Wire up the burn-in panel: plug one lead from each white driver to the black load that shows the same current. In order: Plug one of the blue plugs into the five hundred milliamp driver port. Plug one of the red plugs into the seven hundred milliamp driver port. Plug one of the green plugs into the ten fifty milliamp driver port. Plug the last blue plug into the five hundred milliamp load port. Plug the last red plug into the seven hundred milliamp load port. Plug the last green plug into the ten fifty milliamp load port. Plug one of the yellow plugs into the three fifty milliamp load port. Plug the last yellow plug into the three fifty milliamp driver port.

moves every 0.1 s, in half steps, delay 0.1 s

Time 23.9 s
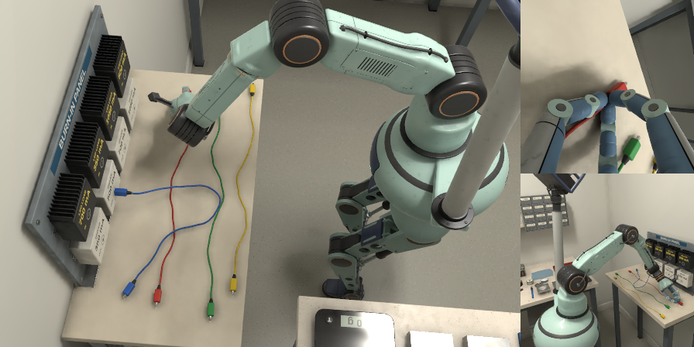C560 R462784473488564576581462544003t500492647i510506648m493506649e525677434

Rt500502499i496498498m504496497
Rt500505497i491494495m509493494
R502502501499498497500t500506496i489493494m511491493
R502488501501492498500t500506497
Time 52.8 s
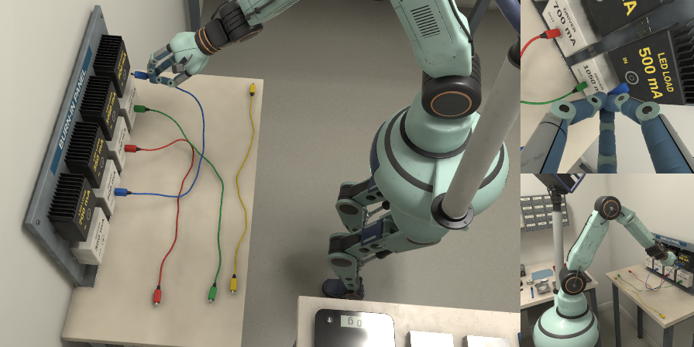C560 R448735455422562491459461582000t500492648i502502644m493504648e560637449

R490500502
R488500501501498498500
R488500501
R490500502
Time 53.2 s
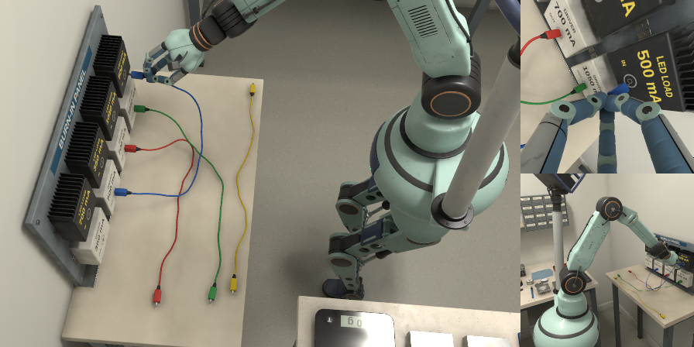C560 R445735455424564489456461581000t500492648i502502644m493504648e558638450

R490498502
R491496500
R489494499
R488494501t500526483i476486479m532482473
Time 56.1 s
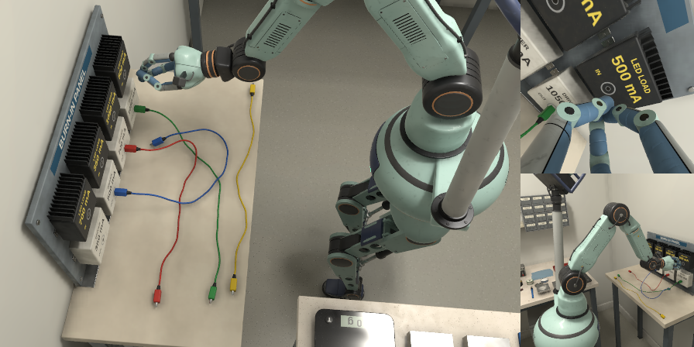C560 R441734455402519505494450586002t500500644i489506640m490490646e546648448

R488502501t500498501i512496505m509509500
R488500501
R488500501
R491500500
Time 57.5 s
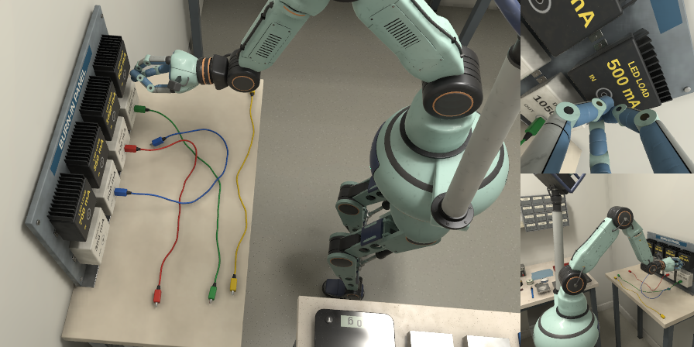C560 R438735455401514506499450587002t500500644i490506639m490490646e544650448

Rt500486502i521505507m497513501
Rt500481503i525507507m492516502
Rt500482503i524507507m493515502
Ri514502502m496510500
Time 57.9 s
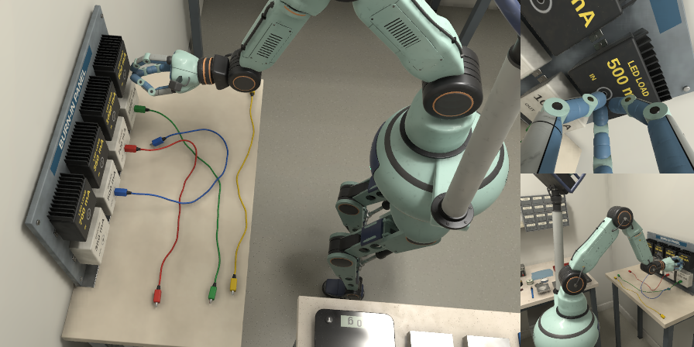C560 R438735455401514506499450587011t500486646i507510645m486501647e544650448

Rt500497500m498506500
Ri503498500
Rm500502500
R503500499
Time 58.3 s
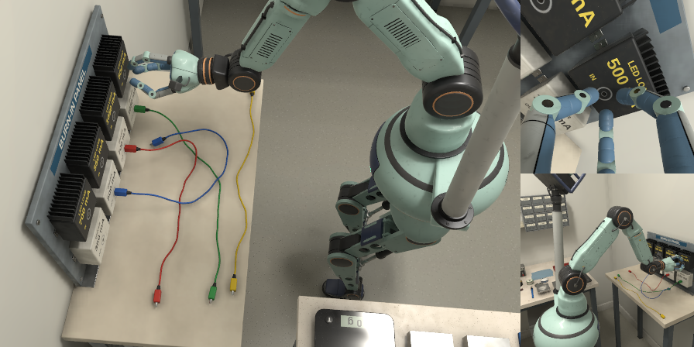C560 R438735455401514506499450587023t500480647i517511646m483508647e544650448

hold
Rt500501500i499499501m501501500
hold
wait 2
R514502499498500495500
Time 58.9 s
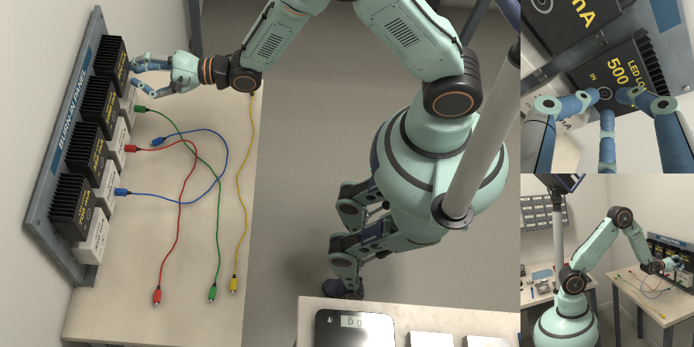C560 R438735455401514506499450587022t500481647i516510647m484510647e544650448

R530508495498498487500
R540520489500496479500
R541534483499494472500
R535544476498492470500
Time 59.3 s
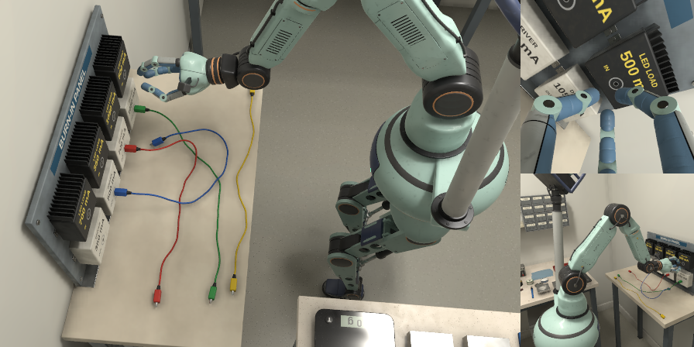C560 R446739453404528504489452587021t500481647i516510647m484510647e549646447

R529548475499492468500
R525552475500494466500
R518552475499494468500
R515554476499492468500
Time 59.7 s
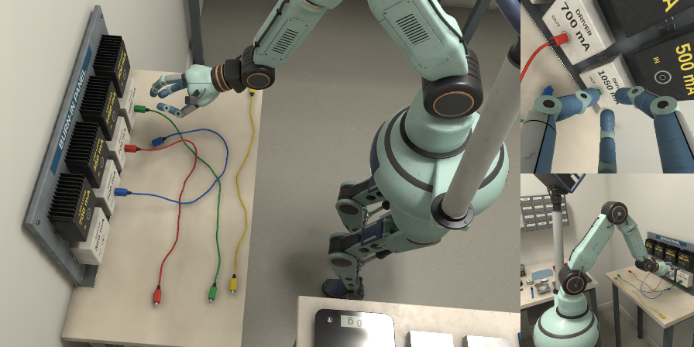C560 R451750448412547499476456586021t500481647i516510647m484510647e550644446

R511556479501492469500
R504556484501494469500
R499554488500494470500
R497540494501496480500
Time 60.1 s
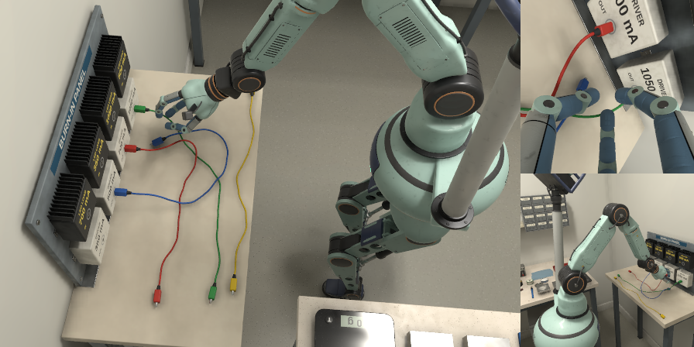C560 R453762444425566495462463584021t500481647i516510647m484510647e547646445

R494528499501498489500
R496514500
hold
hold
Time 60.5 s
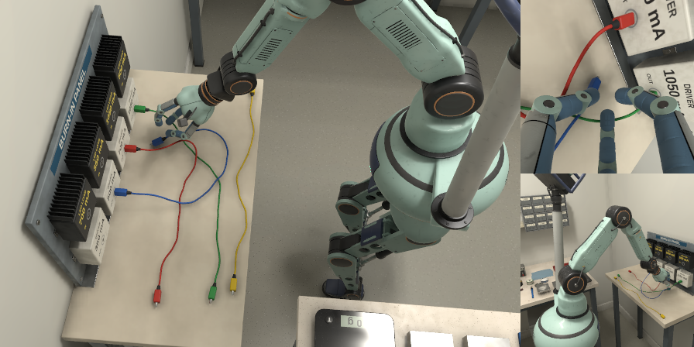C560 R453768443430572494458465584021t500481647i516510647m484510647e544650445

hold
R498510499
R496524500
R494532499501498498500
R496532500
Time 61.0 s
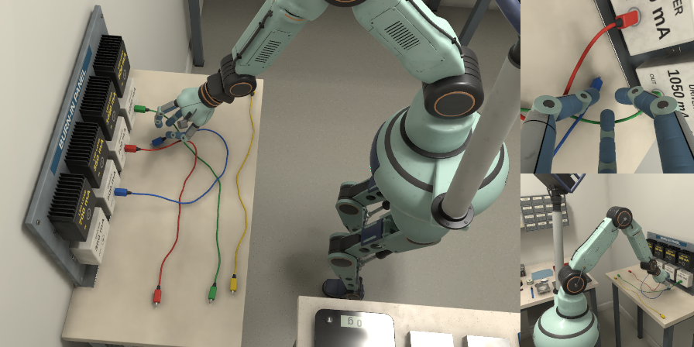C560 R452770443430571494458465584021t500481647i516510647m484510647e542651445

R498532499
R498530499
R498524499
R500518500
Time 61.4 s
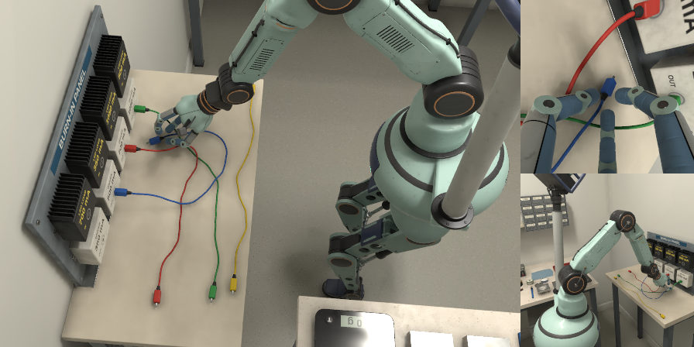C560 R451778443431572494457465583021t500481647i516510647m484510647e537657446

Rm499500500
hold
Rm499499500
hold
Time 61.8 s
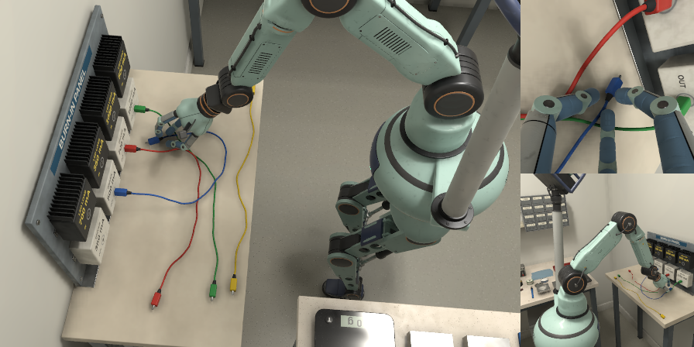C560 R451779443431572494457465583021t500481647i516510647m484510647e537658446

hold
hold
R492506507500498504500m499500500
R484510514498496508500
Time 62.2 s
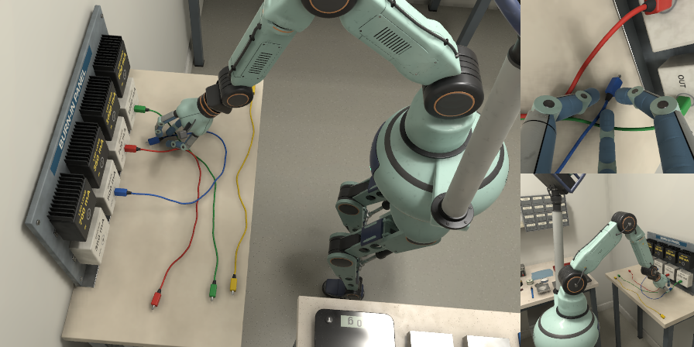C560 R451780443431572494457465583021t500481647i516510647m484509647e536658446

R487516511499498506500
R494518506500498504500t500505500i495497500m504498500
R499516502
R499510502499500502500t500505500i495497500
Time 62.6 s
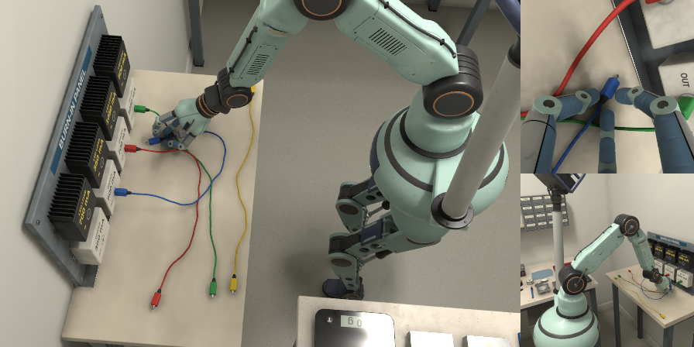C560 R449783445428569492456464582017t500483647i515509647m486509646e534662448

R500506500t500505500i495497500m503497501
R500506500t500505500i495497500m503497501
R500508500t500505500i495497499m503497500
R500508500t500505500m504496500
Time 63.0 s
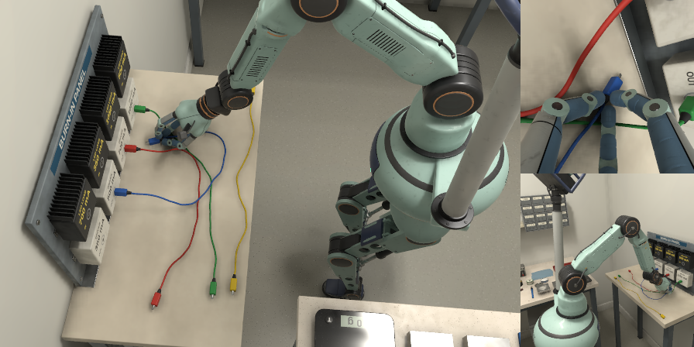C560 R449784445427568492457464583006t500489647i510506647m491507647e533663448

Rt500505500i498499499m504496500
Rt500506500
Rt500506499m505495499
Rt500504498i494496497m505495497
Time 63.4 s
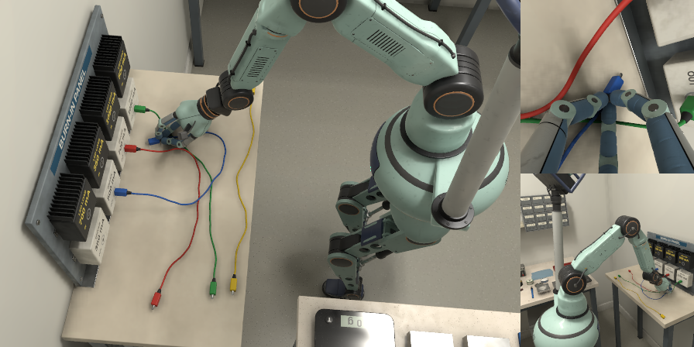C560 R449784445427568492457463583003t500493648i510506648m493507648e533663448

Rt500508496i488493495m510491494
Ri488493494
Rt500508496
hold
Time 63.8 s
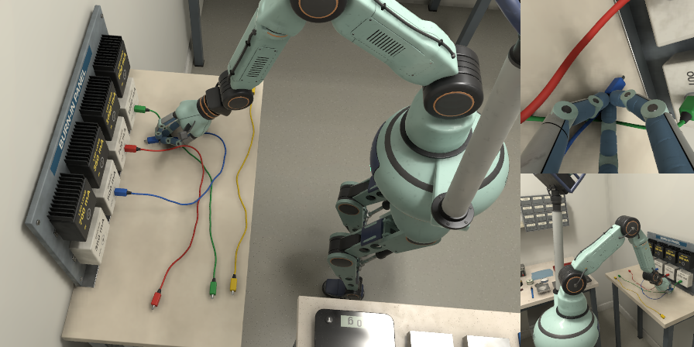C560 R449784445427567492457463583001t500494648i509506648m494506648e533663448

hold
hold
hold
hold
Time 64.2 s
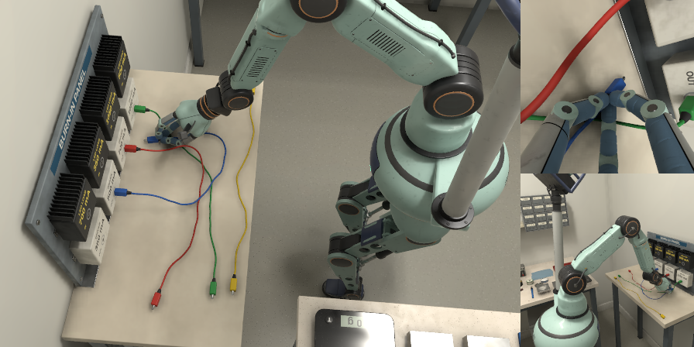C560 R449784445427567492457463583001t500494648i509506648m494506648e533663448

hold
hold
hold
hold
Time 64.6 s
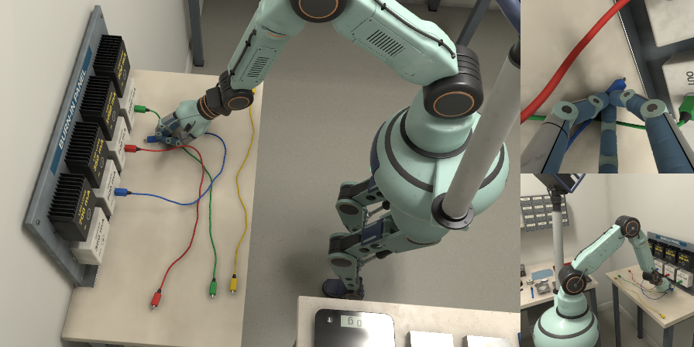C560 R449784445427567492457463583001t500494648i509505648m494506648e533663448

hold
hold
hold
hold
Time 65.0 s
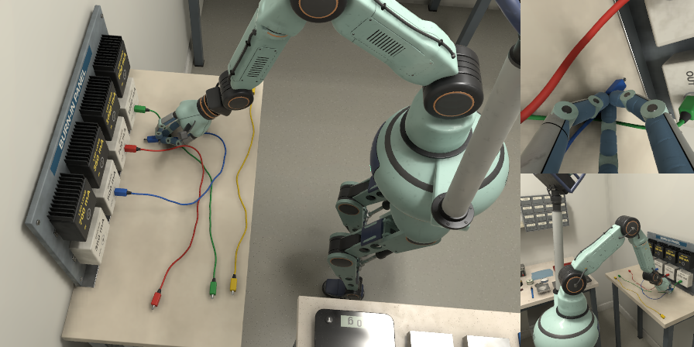C560 R449784445427567492457463583001t500494648i509506648m494506648e533663448

hold
hold
hold
hold
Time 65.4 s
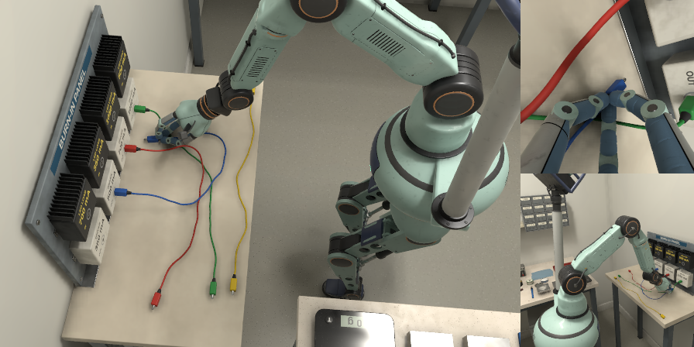C560 R449784445427567492457463583001t500494648i509506648m494506648e533663448

hold
hold
hold
hold
hold
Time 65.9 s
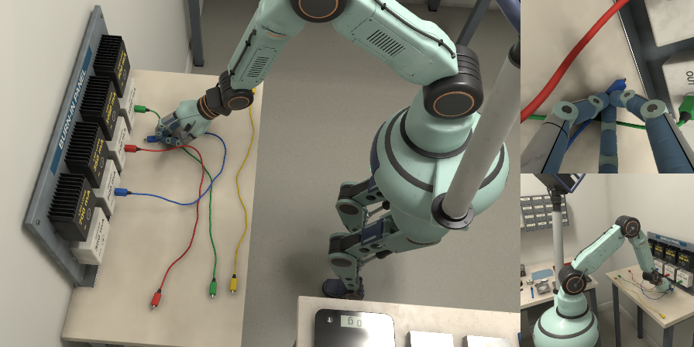C560 R449784445427567492457463583000t500494648i509506648m494506648e533663448

hold
hold
hold
hold
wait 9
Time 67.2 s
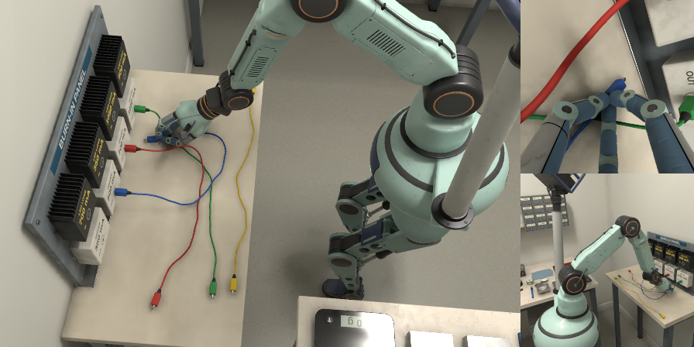C560 R449784445427567492457463583000t500494648i509505648m494506648e533663448

hold
hold
hold
hold
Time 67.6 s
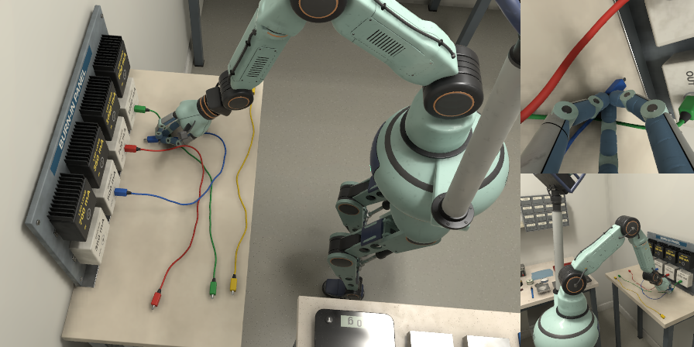C560 R449784445427567492457463583000t500494648i509506648m494506648e533663448

hold
hold
hold
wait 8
R502490501
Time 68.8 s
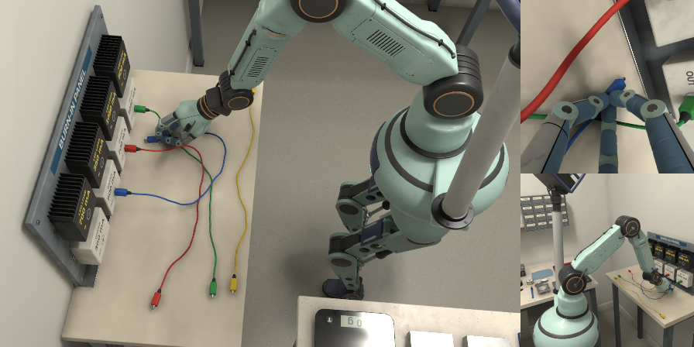C560 R449784445427567492457463583000t500495647i509506648m495506648e533663448

R504468502
R506442506
R509424509t500508496i490494495m510492494
R510416510500502500500t500509495i489494494m511491493
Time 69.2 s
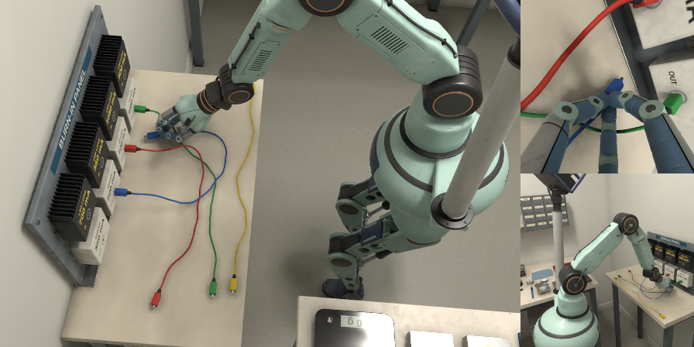C560 R450775446427568492457464583000t500494647i507504647m495505648e540654448

R511416513501504503500t500510495i488493493m512491492
R513418514500508509500t500511494i487492492m513490491
R513420514500510513500t500512493i486492491m514490490
R512420516501512516500t500513493i485491490m515489489
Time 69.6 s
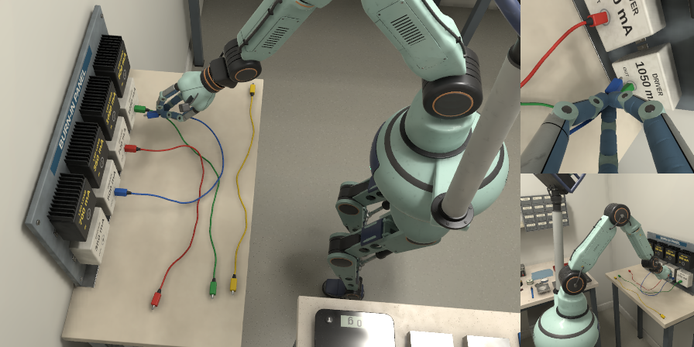C560 R452758449425566494461462584000t500495647i507504647m495505648e549645448

R511422517500514518500t500513492i484491489m516489488
R504424518499514515500t500514492i483490489m517488488
R493432517500512513500t500515491i482490488m518488487
R483458511501510512500t500516491i481489487m519487486
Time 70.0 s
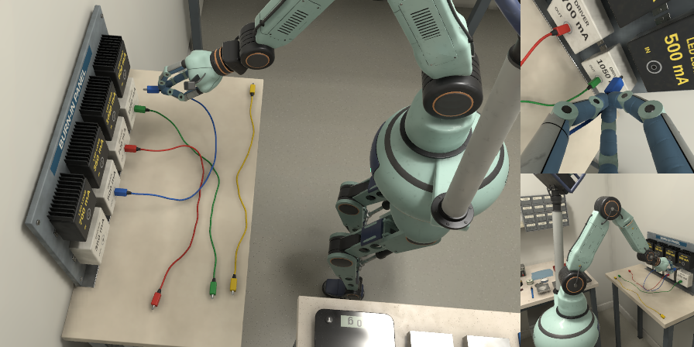C560 R454739453417555503476459588000t500495647i507504647m495505647e562636446

R478486507t500517490i480489486m520486485
R483498502i479488485m520486484
Rt500518489i478488484m521485483
Rt500519488i477487483m522485482
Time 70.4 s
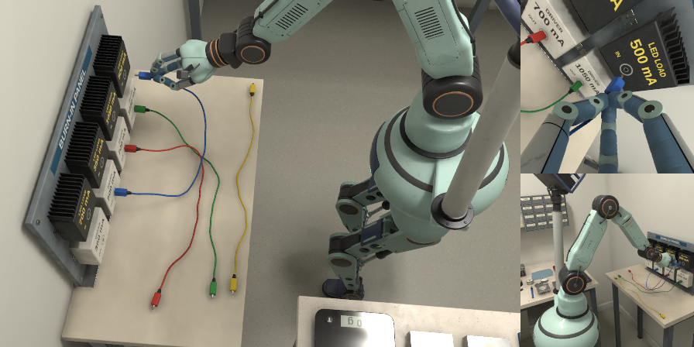C560 R450735455415552506480458588000t500495647i507504647m495505647e561636446

Rt500520488i477487482m523484481
Rt500520487i476486481m524484480
Rt500521486i475486480m525483479
hold
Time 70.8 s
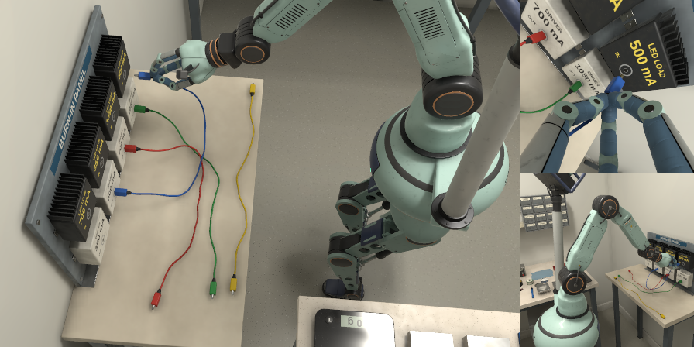C560 R450735454415552506480457588000t500495647i506504647m495505647e561636446

hold
hold
R493502501500508496500
R488502501499514493500
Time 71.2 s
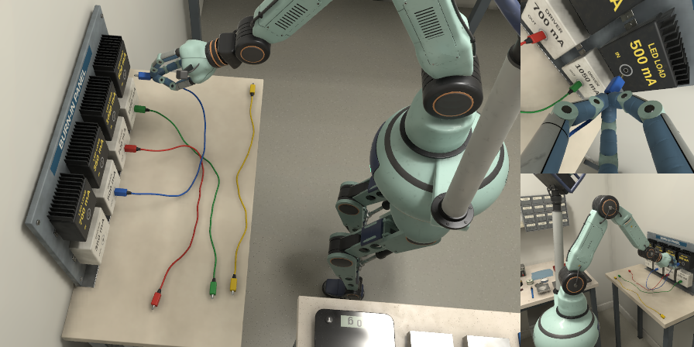C560 R450735455415552506481457588000t500495647i506504647m496505647e561637445

R488502498499512493500
R491502500499510493500
R494502499498508495500
R492500498500508496500
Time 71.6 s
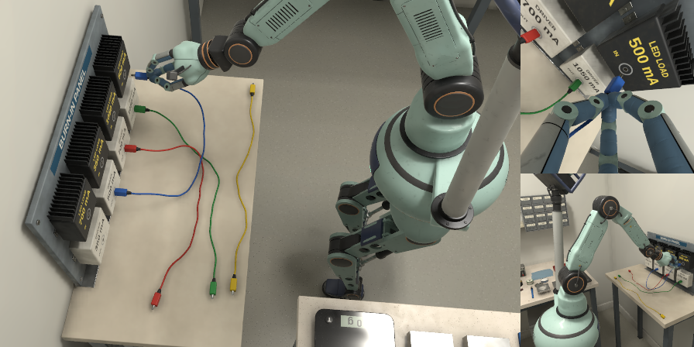C560 R448736455419557513486459590000t500495647i506504647m496505647e560637444

R489500499
R488500501
R488500501
R490500502
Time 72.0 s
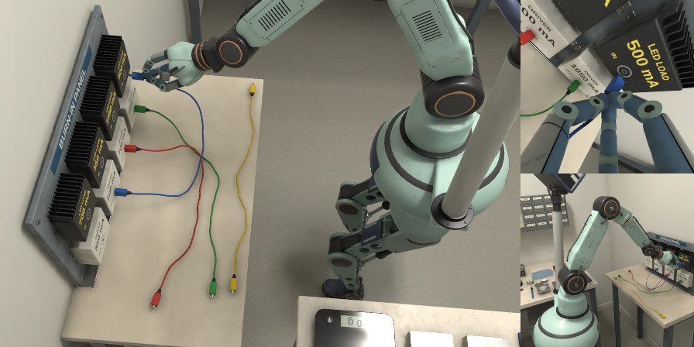C560 R446736455420558516488459590000t500495647i506504647m496505647e558638443

R488498501
R488496501
R490496502
R490494502t500525483i471483475m529481473
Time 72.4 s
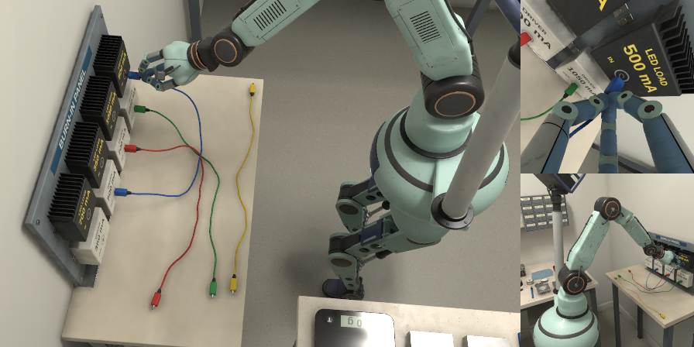C560 R444735455420558516488459590000t500495647i506503646m495505647e557639444

R490496502t500528479i467481469m533479467
R491498500t500531475i464479463m536477461
Rt500534472i462478458m539475456
Rt500534471i461478456m539475454
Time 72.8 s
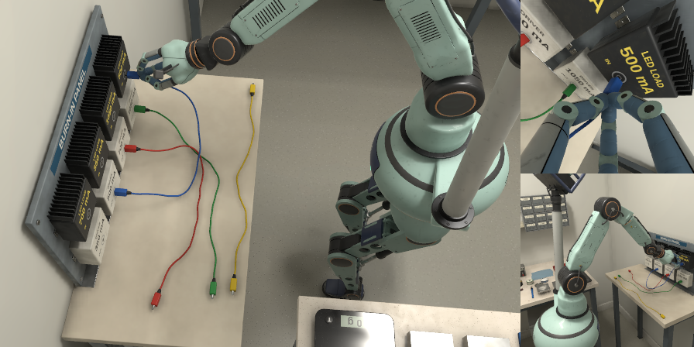C560 R443735455420558516488459590000t500496647i506503646m496505647e557639444

Rt500535470m539475453
Ri460477454m540474452
R495500502499500502500t500535469i460477453m540474450
R494502503501498512500t500536469i459476452
R493502505504496522500t500536468i459476451m541474448
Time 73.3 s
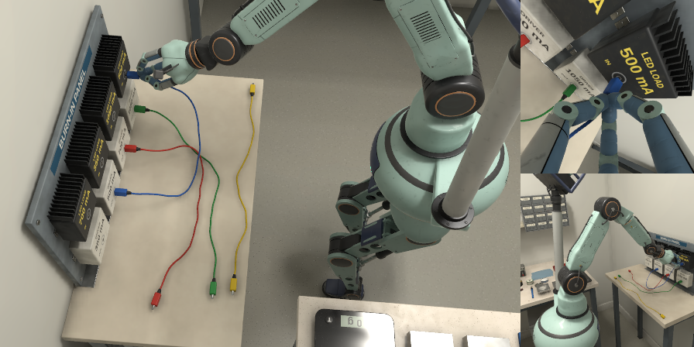C560 R443735455420558516488459591000t500496646i506503646m496505647e557639444

R492504502504492531500t500537467i459476449m541473447
R488504501505490534500t500537466i458476448m541473445
R487504500505490534500
R487504500505492534500
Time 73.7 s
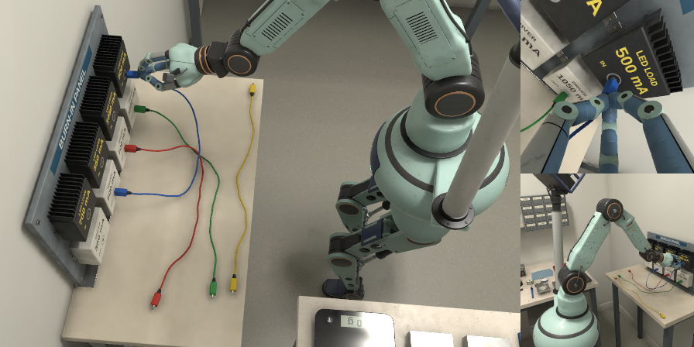C560 R443734455408538512493454589000t500497646i506504646m496505647e553642445

R486506501505492534500
R484506501503490533500m541472446
R479504500501492523500t500536468
R475502500
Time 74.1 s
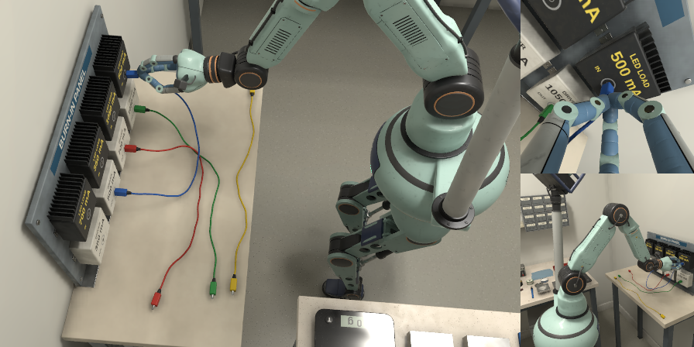C560 R443735455402519508498451587000t500497645i506504646m497506646e547647447

R472498501
R470498502501500503500
Rt500535469i459476450m540473449
Rt500534470i459476451m539473450
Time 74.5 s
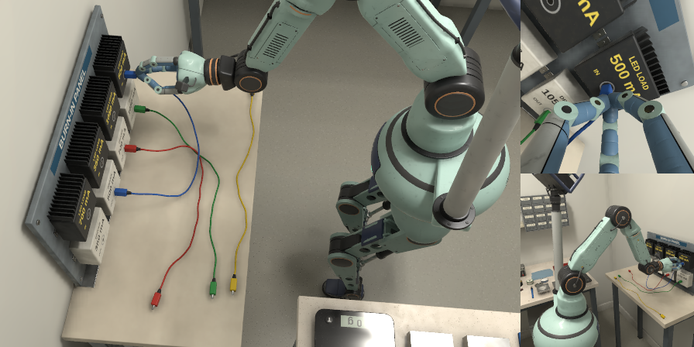C560 R442735455401515507499450587000t500497645i506504646m497506646e545650448

Rt500535469m540473449
Ri458476449m540472448
Ri458476450m540473449
R481498501t500531475i462478459m536475458
R496498500t500526481i466480469m532477468
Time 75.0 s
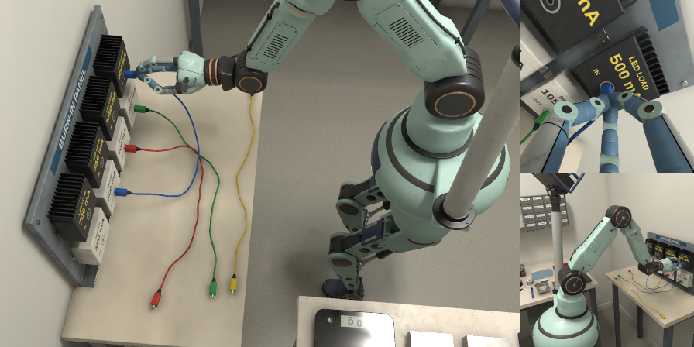C560 R442735455401515507499450587000t500497645i506504646m497506646e545649448

R502498501t500521486i472484477m526480476
R500498500t500518490i476486483m522483482
Rt500512492i482489486m517487486
R497500501t500499497i495497494m502495494
